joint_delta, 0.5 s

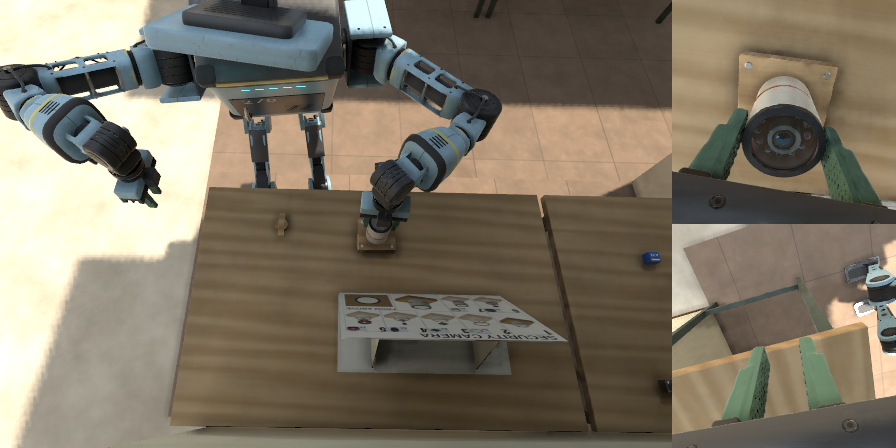R joints 149 67 -102 123 -72 96 156, 405 -311 160, 0 1 -100, -98 18 0, 27. L joints 120 47 -82 105 -87 98 -135, 505 232 96, 1 0 -100, 23 97 0, 60. Torso joints 380. Base. Camera 901 51 1016, -40 7 -91, 12 99 2

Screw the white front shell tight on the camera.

R500501500500500500500500 L512495506493512517492516 B500500500
